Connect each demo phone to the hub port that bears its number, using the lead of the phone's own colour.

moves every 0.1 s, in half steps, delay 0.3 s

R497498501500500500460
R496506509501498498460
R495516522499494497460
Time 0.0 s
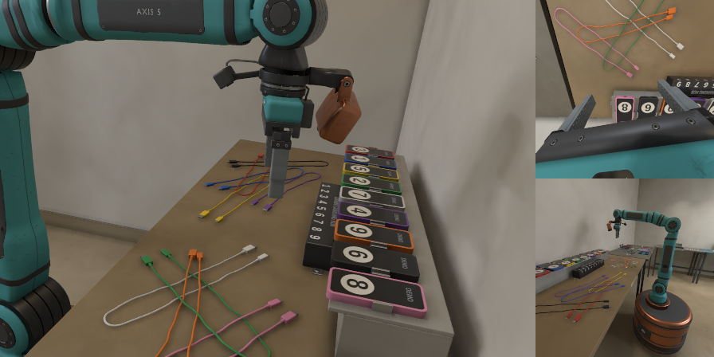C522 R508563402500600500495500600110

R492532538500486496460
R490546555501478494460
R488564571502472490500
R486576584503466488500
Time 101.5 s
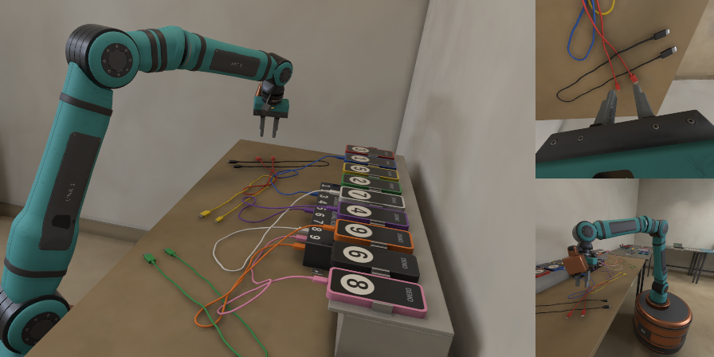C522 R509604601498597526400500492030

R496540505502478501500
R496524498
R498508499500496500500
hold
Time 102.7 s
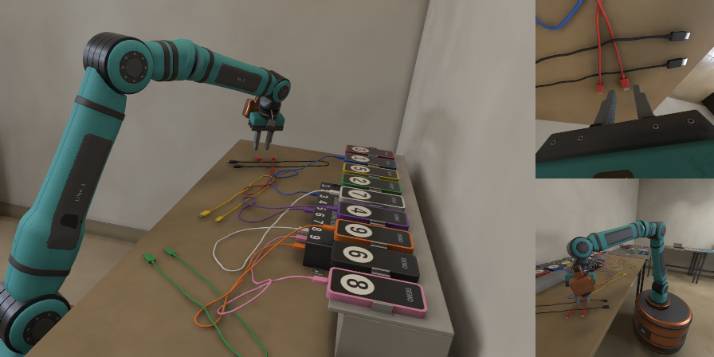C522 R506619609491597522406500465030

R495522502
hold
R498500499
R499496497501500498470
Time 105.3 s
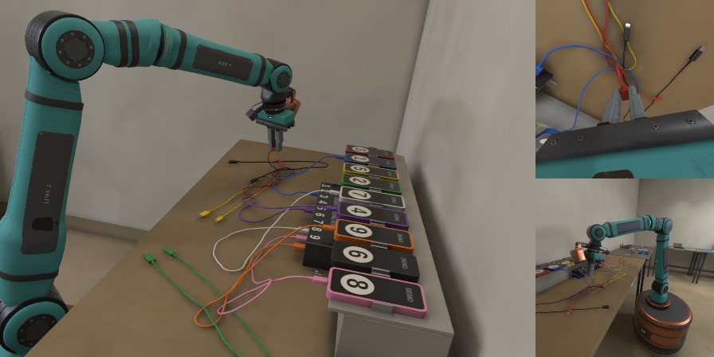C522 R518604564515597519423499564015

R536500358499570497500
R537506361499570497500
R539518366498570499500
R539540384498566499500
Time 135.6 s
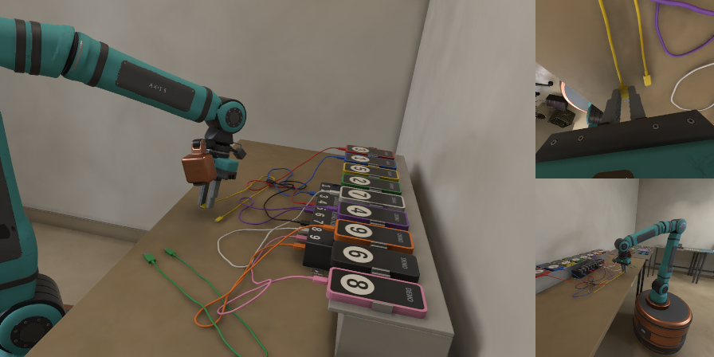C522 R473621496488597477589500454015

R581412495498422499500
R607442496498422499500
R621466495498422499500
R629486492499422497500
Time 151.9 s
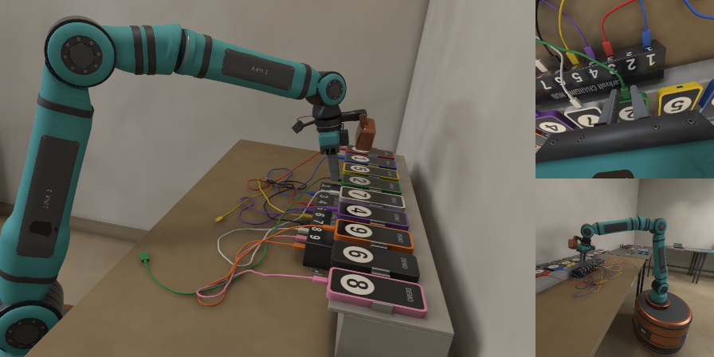C522 R555602513526596495520500598021

R404480437500450500500
R394490428500446500500
R391496425500442500500
R392500423502442501500
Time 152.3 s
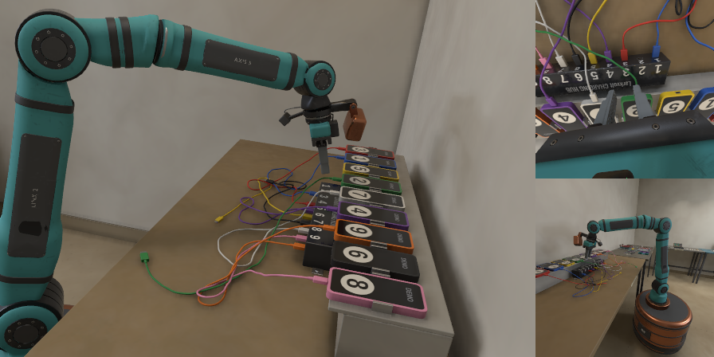C522 R545596507527596499503500600030

R391502425502442501500
R390502424500442500500
R390502424500440500500
R390502422499440502500
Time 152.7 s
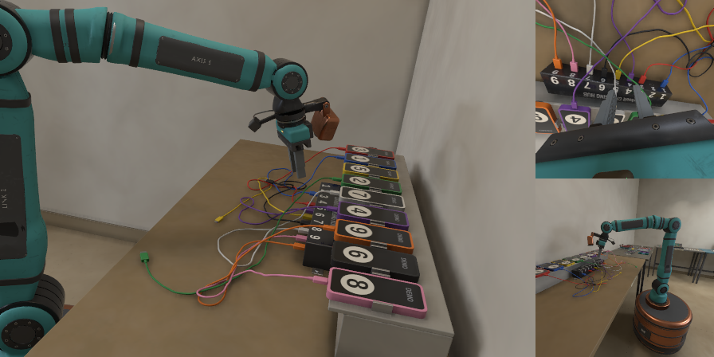C522 R526595494526596508469500595030

R390502422499440502500
R390502422499440502500
R390502424500440500500
R390502424497440501500
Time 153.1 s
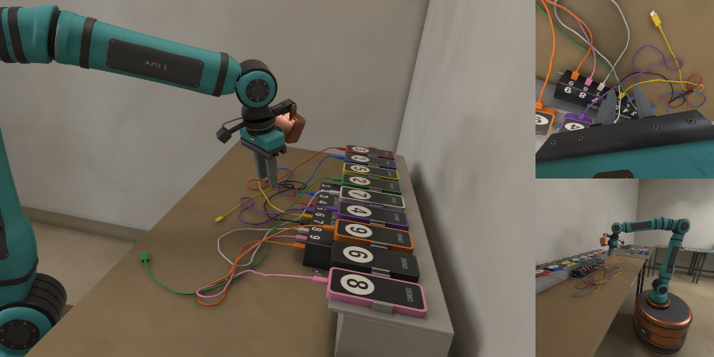C522 R507596480521596517438500578030

R390502424497440501500
R388502423497440501500
R389502421499440502500
R387502420499440502500
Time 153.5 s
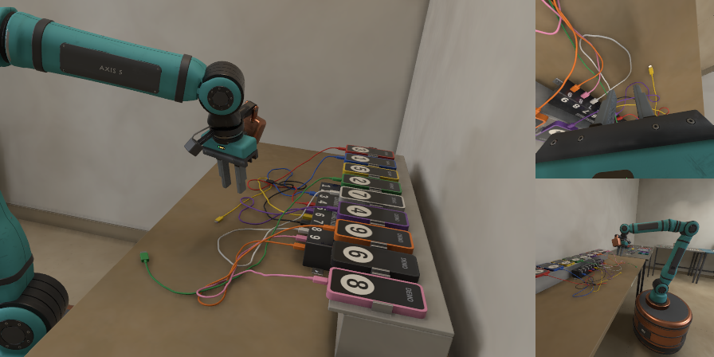C522 R489597467514596523414500551030

R389502421499440502500
R389508421497440501500
R393518425497440501500
R412538438497444503500
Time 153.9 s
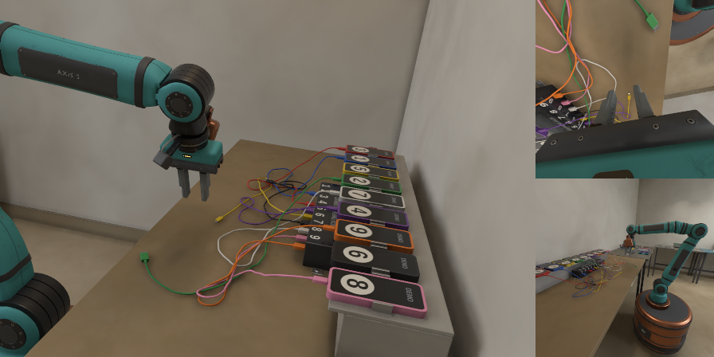C522 R470598453505596527401501517030

R436556453497448503500
R464568473498456504500
R484568486499466502500
R495556496499476502500
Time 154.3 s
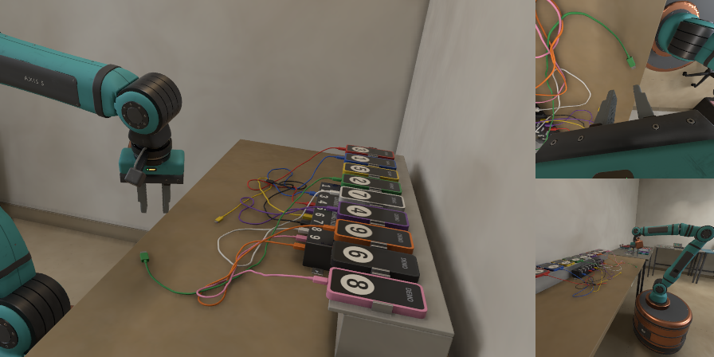C522 R452602441496596526402501482030

R499542497497486501500
R498524499
hold
R500502500500500500500
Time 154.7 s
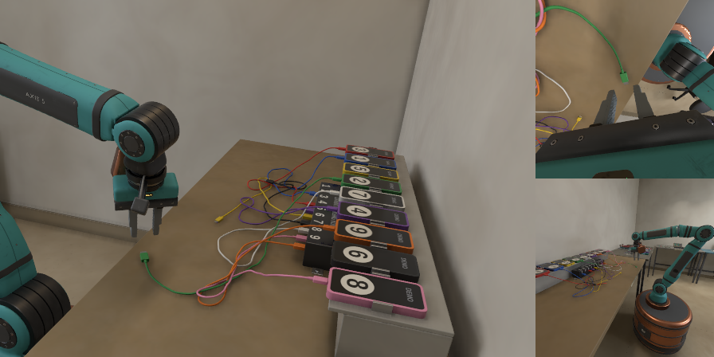C522 R449613439490596525407500463030

hold
hold
R498498499
hold
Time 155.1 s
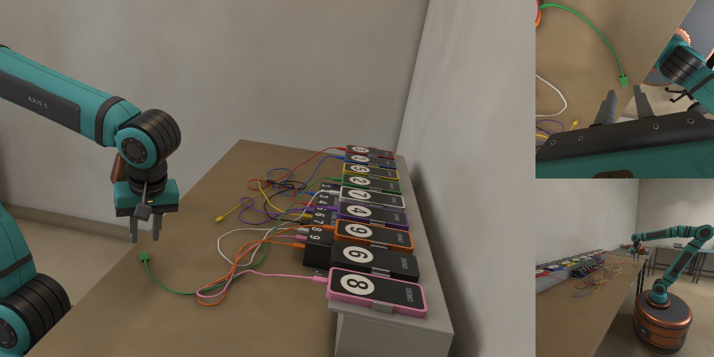C522 R449615439490597524408500461030

R497506501
R496524505
R494542508
R492556512500502500500
R494556513
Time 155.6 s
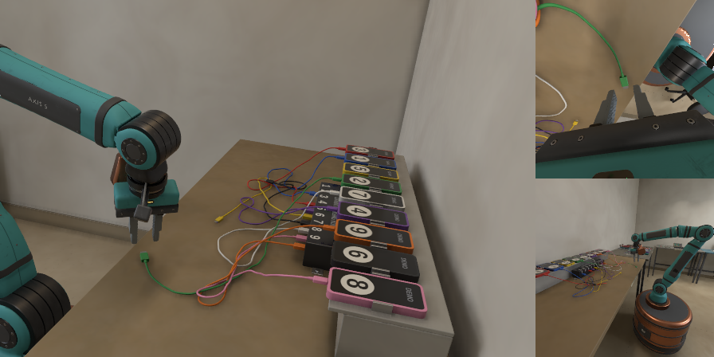C522 R449616439490597524408500461030

R495548511
R497532507
hold
R497504501
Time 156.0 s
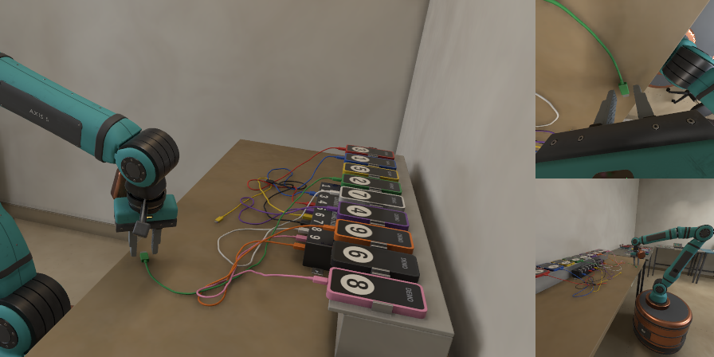C522 R449625441490597524407500462030

hold
R497498501501500498470
hold
hold
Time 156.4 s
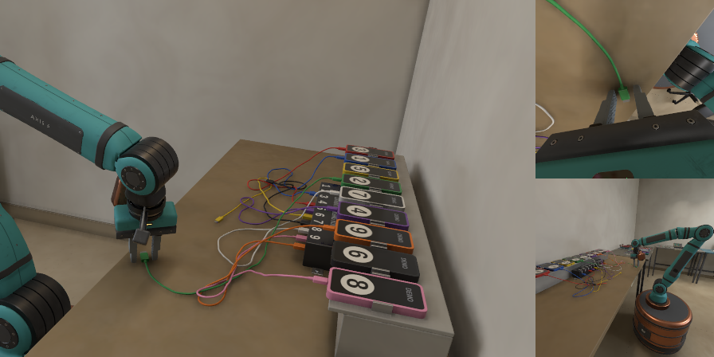C522 R448629442490597524407500462030

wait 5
R500500500
R502500501
hold
hold
hold
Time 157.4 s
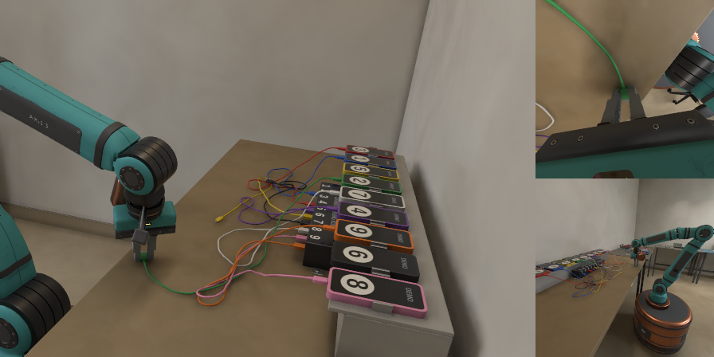C522 R448629442490597524407500462015

R498482499500502500500
R498462499500506500500
R497434501500514500500
R501412503500524500500
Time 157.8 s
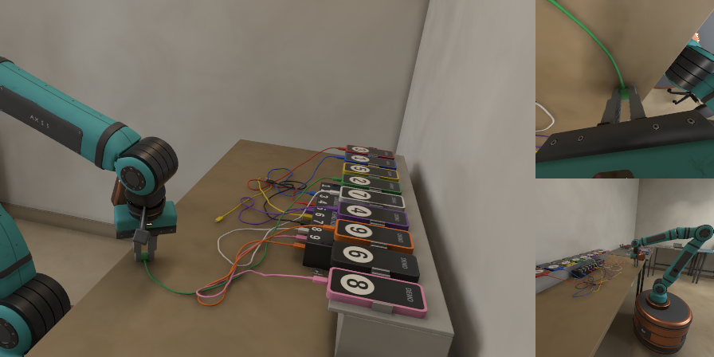C522 R448629442490597524407500462015

R508394510500536500500
R521384521500546500500
R543392541500552500500
R565412560502556501500
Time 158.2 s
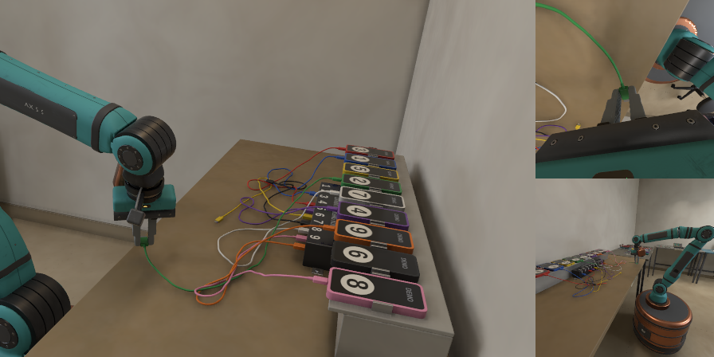C522 R449617442493597525404500471015

R584444577503556499500
R594470589503556499500
R600488594503556499500
R601496596503556499500
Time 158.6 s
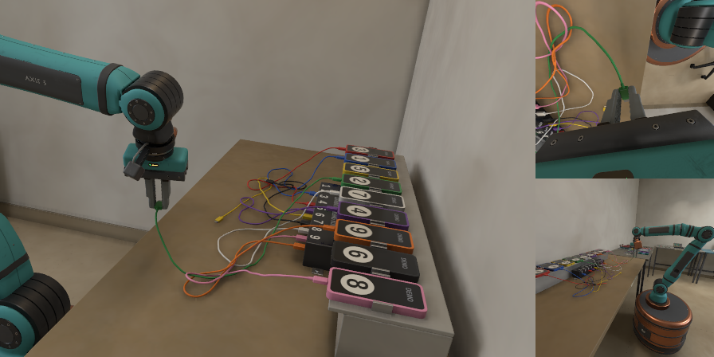C522 R456600450500597525400500502015

R603500597503556497500
R601500596502556496500
R601500596502556496500
R601500596501556498500
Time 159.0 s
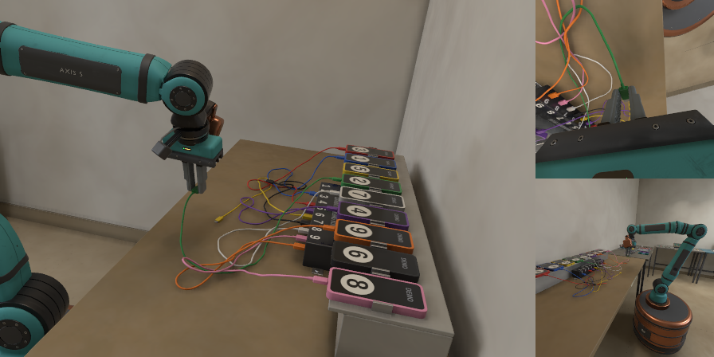C522 R473597465508597524406499535015

R599500596501554498500
R599500596501554498500
R599500596502554496500
R599500596502556496500
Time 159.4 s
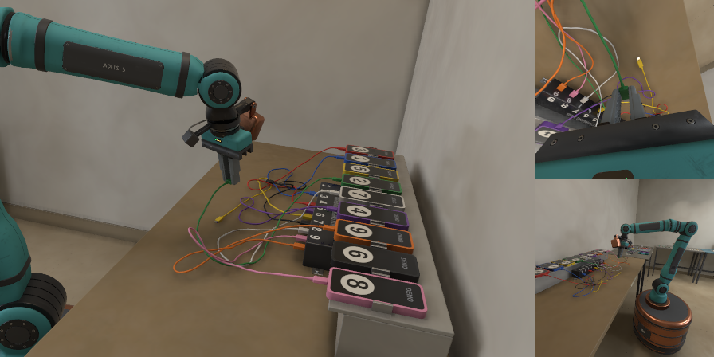C522 R491597482517597520423500564015

R598500595501554498500
R598500593501554498500
R598502593501554498500
R595508591501554498500
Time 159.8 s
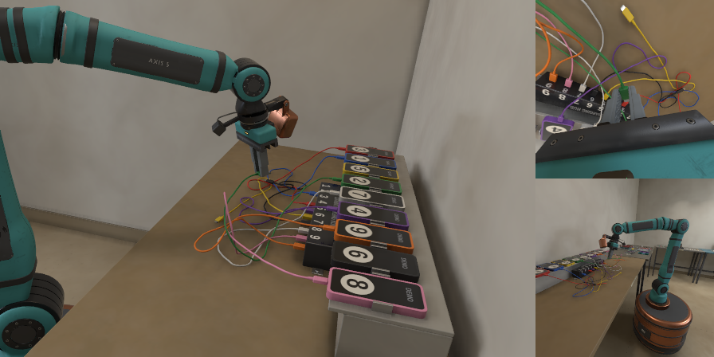C522 R508597498523596513449500586015

R588528586501554498500
R577550572501554498500
R556576547501550498500
R535590520501546498500
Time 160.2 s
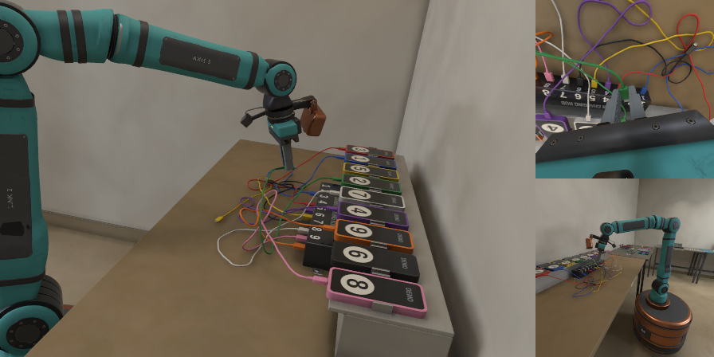C522 R525598515526596505479500598015

R522588501501538498500
R519574493501530498500
R519554493501520498500
R516540494500512500500
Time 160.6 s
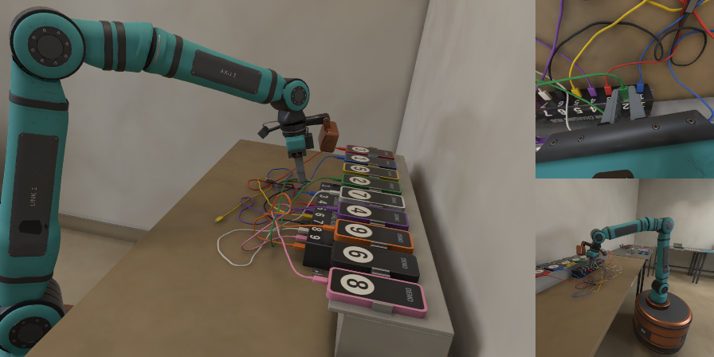C522 R535612523527596497509500600015

R509520495
R503508497
hold
hold
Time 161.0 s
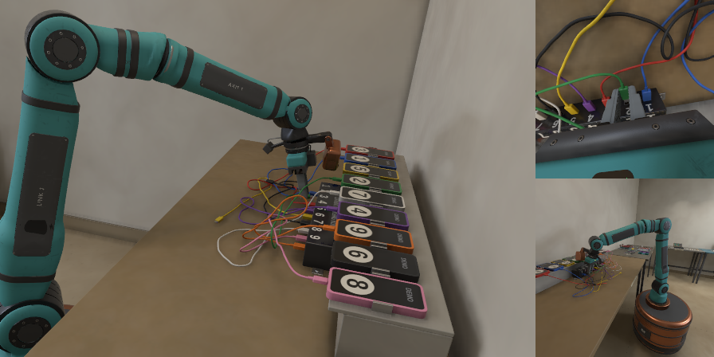C522 R538622522527596494520500598015

hold
hold
R499496497
hold
R497494497
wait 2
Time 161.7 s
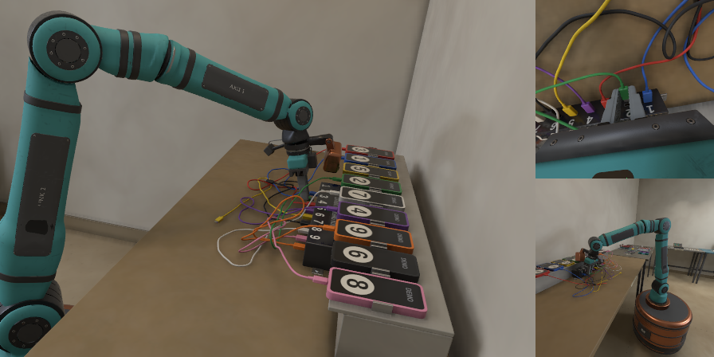C522 R538622522527596494521500598015

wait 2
R501498498
R506498496
R511500496
R511498494
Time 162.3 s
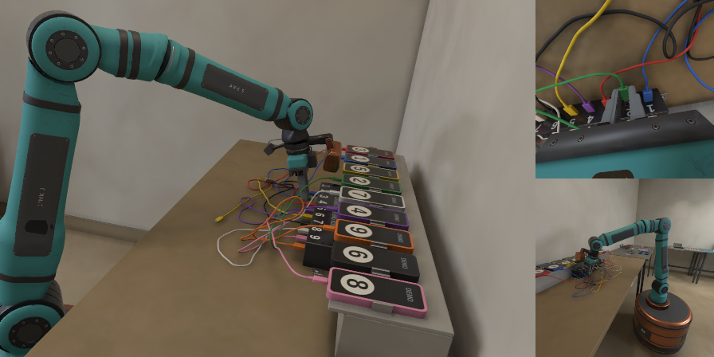C522 R538622521527596494521500598015

R511498494
R511496494
R513496495
R513498495
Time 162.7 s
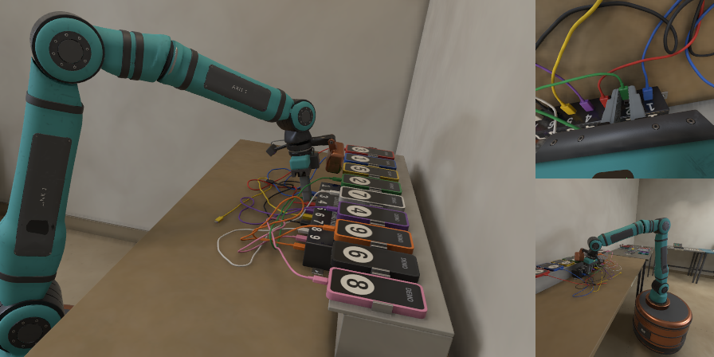C522 R540622521527596494521500598015

R515498496
R516498494
R516498494
hold
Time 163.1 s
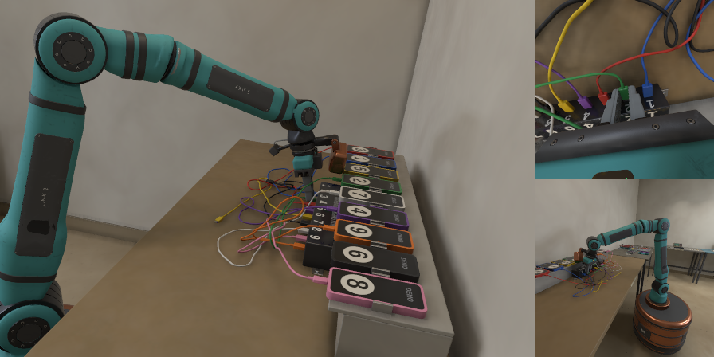C522 R542622521526596494521500598015

hold
hold
R503498497
R499498497500500496510
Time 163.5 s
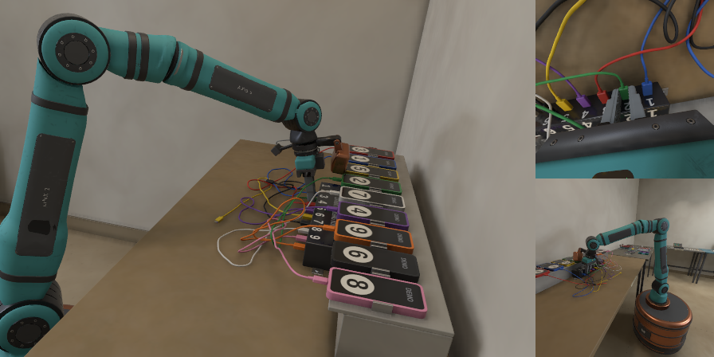C522 R543622521525597495521500598015

hold
R496498498
R496496500
R496494500
R496480500500498500500
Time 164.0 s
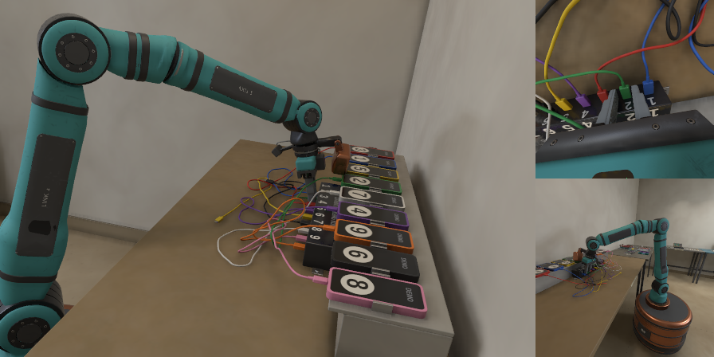C522 R544622520526596494521500598025

R494462499500494500500
R492448499500476500500
R491444500500458500500
R489442504500440500500
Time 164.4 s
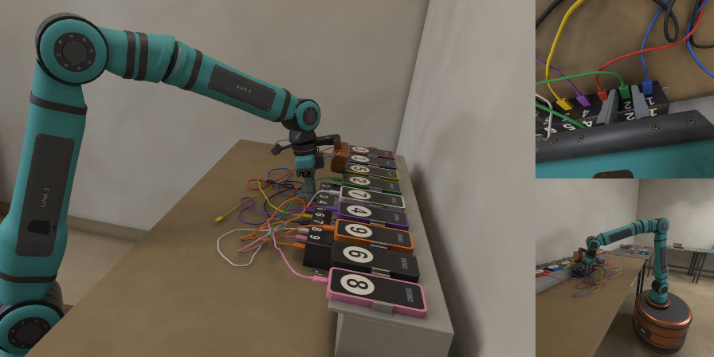C522 R543621520526596494520500598025

R488442508500430500500
R483444512500424500500
R478446519502424501500
R475452526502422501500
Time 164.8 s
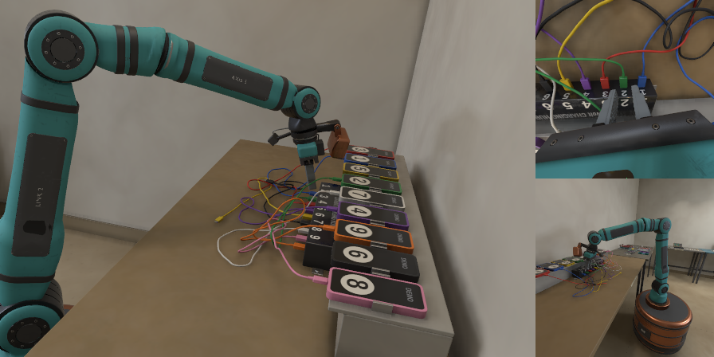C522 R541612521527596501494500600025

R472458533502422501500
R469466539500422500500
R466472542500422500500
R465480543500422500500
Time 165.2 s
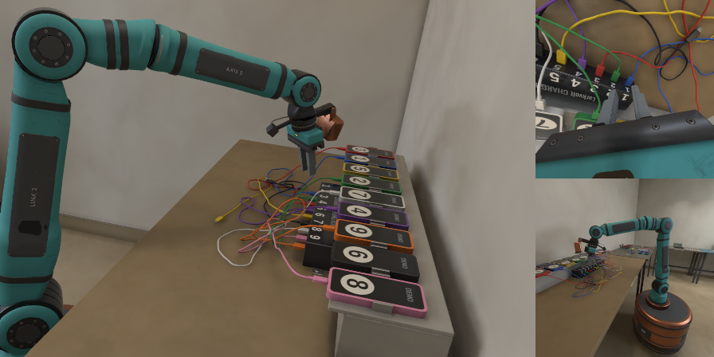C522 R538603525523596513450500587025

R466486546502422501500
R466492546502422501500
R466494546502422501500
R465498548500422500500
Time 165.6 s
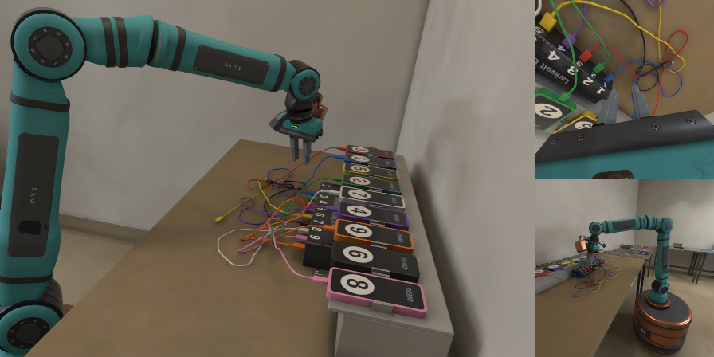C522 R532599532515596522416501554025

R465500548500422500500
R465502548499422502500
R466504546499422502500
R466510546499422502500
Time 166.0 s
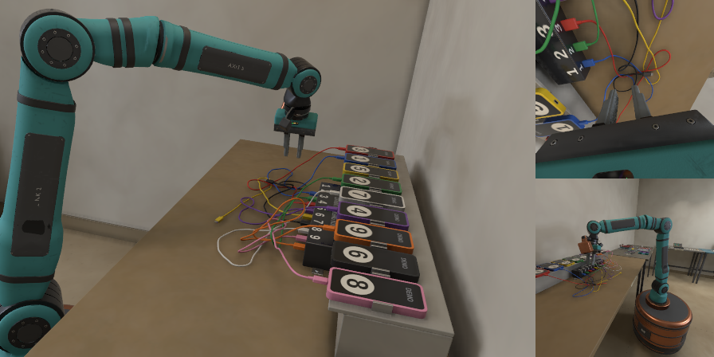C522 R527599541503596526401501510025

R468518542502422501500
R474528532502422501500
R483540523500422500500
R491546511500428500500
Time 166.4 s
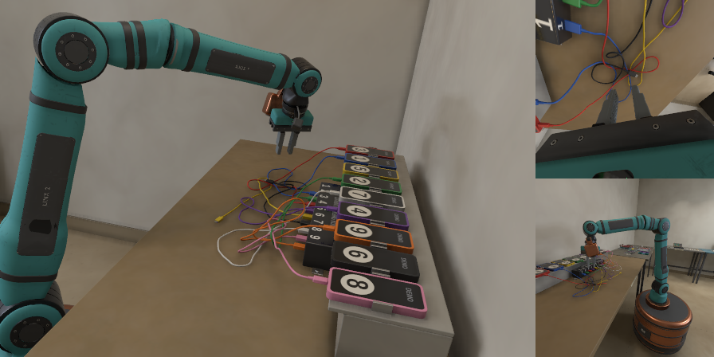C522 R521600549491597524407500464025

R494546504500434500500
R496542500499442502500
R496536498500452500500
R498530499500464500500
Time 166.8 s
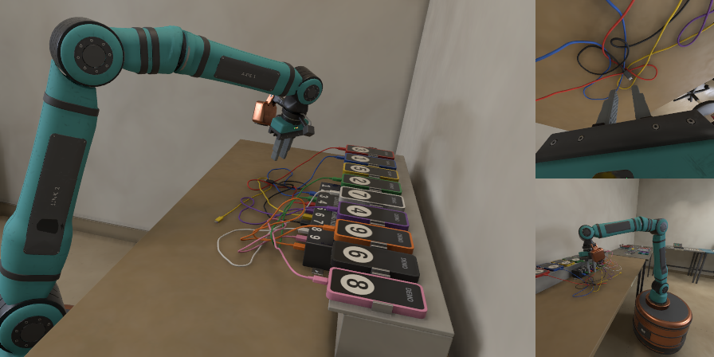C522 R518607553481597518432500426025

R499526497500474500500
hold
R499506497
hold
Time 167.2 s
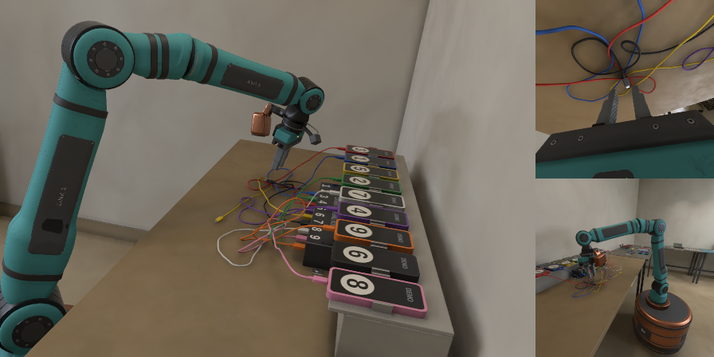C522 R518614553477597512455500410025

hold
R491512500500500500495
R486526502500502500500
R480540504
R482544505
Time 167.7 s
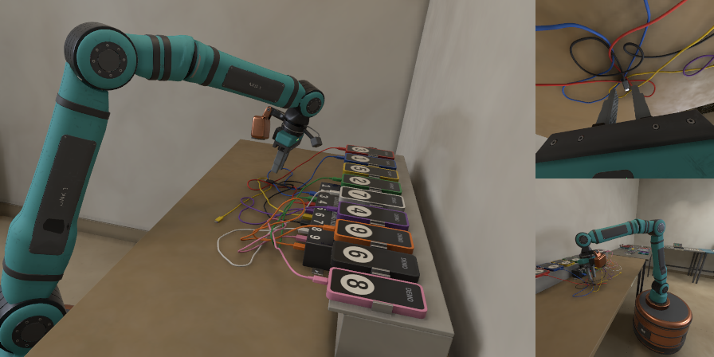C522 R518616553476597510459500409025

R484540502
R488530501
R494518499
R496506500
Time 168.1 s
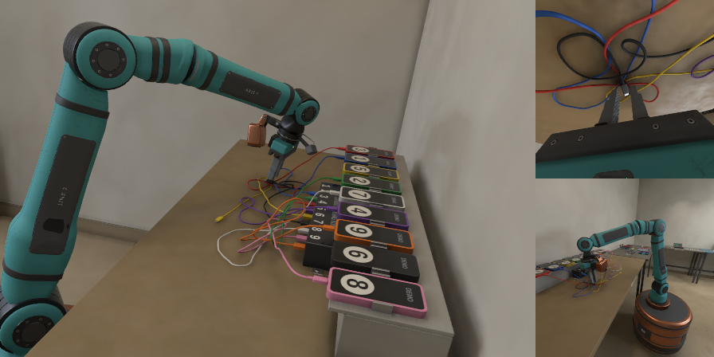C522 R515623554476597510459500409020

R498500499
R498498499500500500490
R498498499500500500490
R498498499500500500488
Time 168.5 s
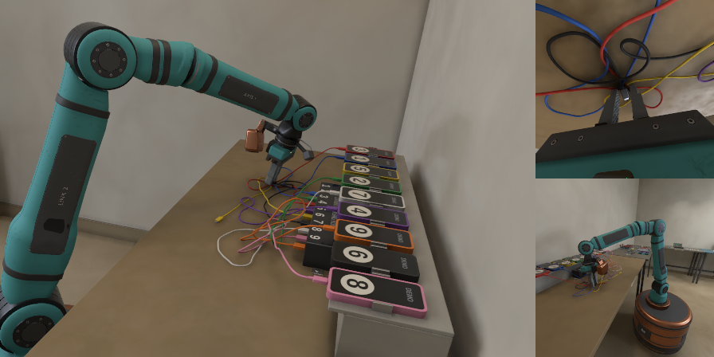C522 R514626555476597511458500409020

hold
hold
hold
hold
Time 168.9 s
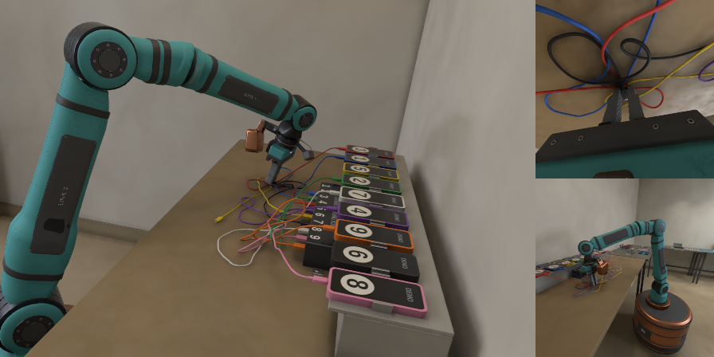C522 R514626555476597511458500409012

hold
R495480498500502500500
R492462499500508500500
R490448498500524500500
R489444495501542498500
R487444490501560498500
R483446484501570498500
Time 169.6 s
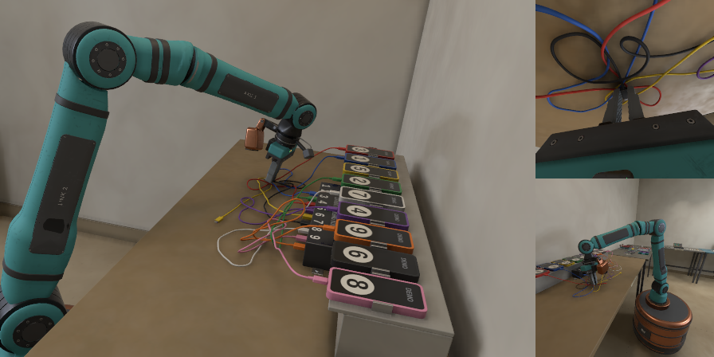C522 R514624555476597511457500410012

R481446478500576500500
R480450471500576500500
R479456464500576500500
R480460458501578498500
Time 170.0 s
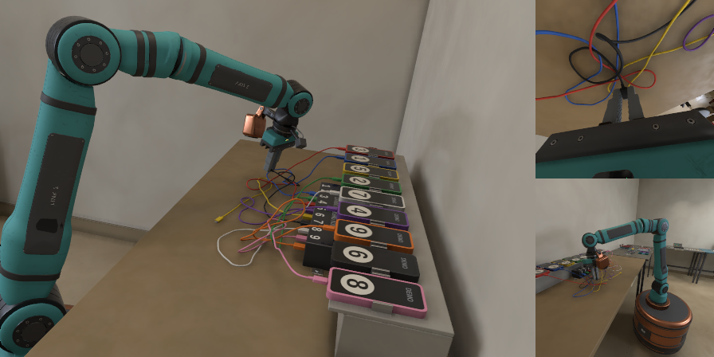C522 R512615554482597517431500427012

R479466455501578498500
R478470451500578500500
R479474449500578500500
R483478446500578500500
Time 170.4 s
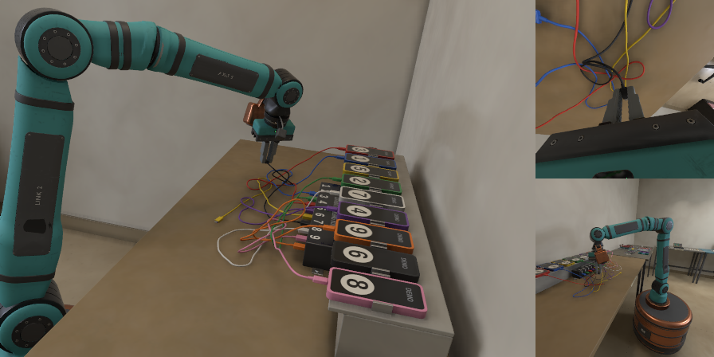C522 R509607548491597524406500466012

R484482444498578499500
R486482443498578499500
R486484443498578499500
R487486441500578500500
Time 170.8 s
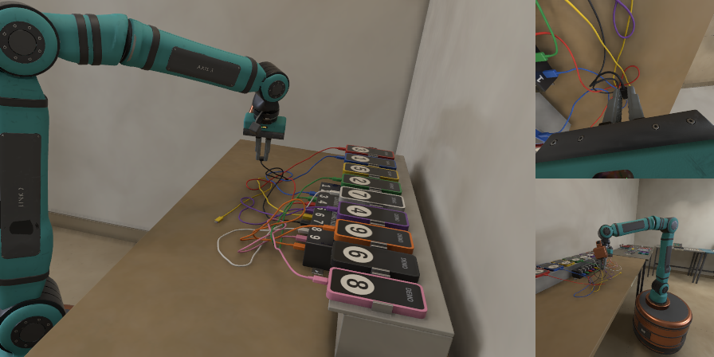C522 R506603540503597525401500513012

R489488442500578500500
R489488442500578500500
R491490443498578499500
R491492443498578499500
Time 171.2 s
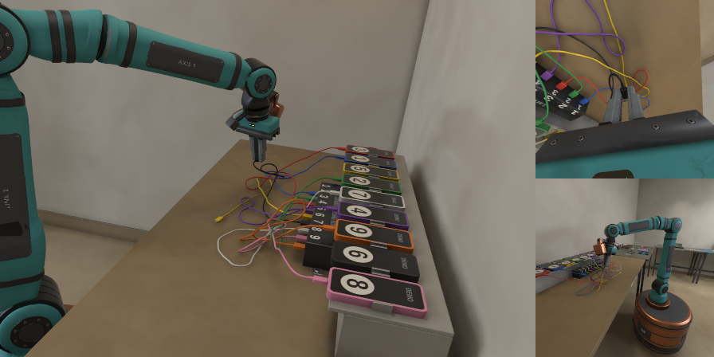C522 R504601530514597521417500556012

R491492441498578499500
R491494441500578500500
R492494444500574500500
R493494448500568500500
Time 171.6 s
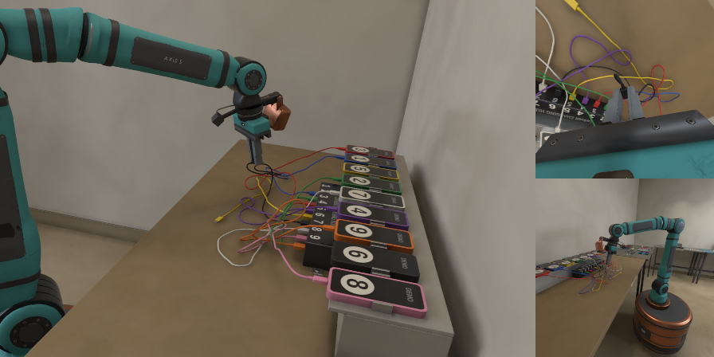C522 R502599520522597512452500588012

R494494455498558499500
R494494460498548499500
R494494464500534500500
R493496466500522500500
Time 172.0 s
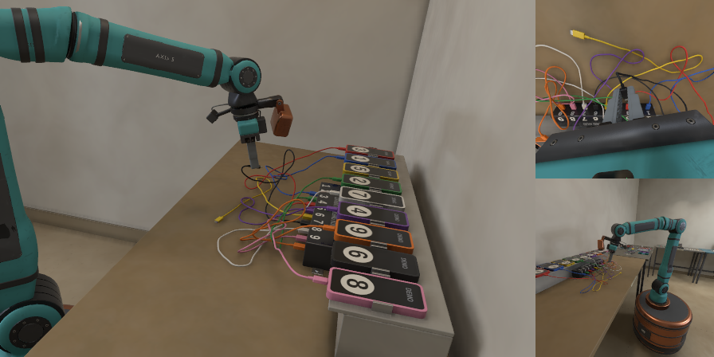C522 R501599511525597502495499600011

hold
R495498487
hold
R498498499499500502500
